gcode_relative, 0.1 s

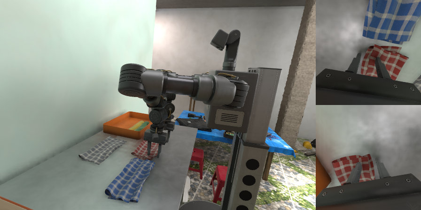R 360 -24 17, 3 0 -100, -100 7 -3, 42. L 374 177 17, 4 -1 -100, 100 -7 4, 42. Base. Camera 220 959 452, 19 -96 -21, -97 -21 8

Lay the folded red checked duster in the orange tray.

T1 G91 G1 X-0.4 Y0.0 Z-1.1
T2 G91 G1 X0.0 Y0.0 Z-1.2
